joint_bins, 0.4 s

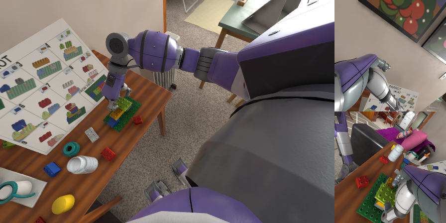R joints 63 29 -49 90 82 -83 -66, 437 -57 65, 0 0 -100, -31 95 0, 31, tips 16 15 108, 16 79 109, 6 43 70, -10 40 63. L joints 21 55 50 124 91 -73 65, 418 337 454, 41 -83 -39, -90 -43 -4, 96, tips 15 12 123, 24 -105 124, 6 -106 125, -10 -40 66. Torso joints 455. Base. Head -40 66. Camera 121 -38 538, 31 -26 -91, -64 -77 0

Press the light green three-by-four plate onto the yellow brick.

128 128 128 127 128 129 127 44 129 137 126 130 118 127 128 128 129 128 128 129 128 128 128 128 128 128 128 255 128 128 128 128 128 128 128 128 128 128 128 128 128 128 128 128 128 128
